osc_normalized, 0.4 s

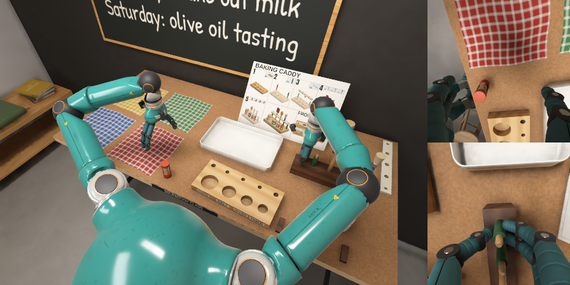R 636 -217 95, 0 0 -100, 100 6 0, 13, tips 0 -17 145, 12 14 147, -12 14 147. L 398 291 155, -1 0 -100, 99 -17 -1, 126, tips 0 75 145, 12 -74 147, -12 -74 147. Base. Camera -102 -241 828, 61 35 -71, 50 -86 0

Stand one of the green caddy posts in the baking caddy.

[0.000, 0.000, 0.000, 0.000, 0.000, 0.000, 0.88, 0.000, 0.011, -0.004, 0.000, -0.011, -0.003, 0.000, -0.025, 0.001, 0.000, 0.000, 0.000, 0.000, 0.000, 0.000, -1.00, 0.000, 0.000, 0.000, 0.000, 0.000, 0.000, 0.000, 0.000, 0.000, 0.000, 0.000, 0.000]
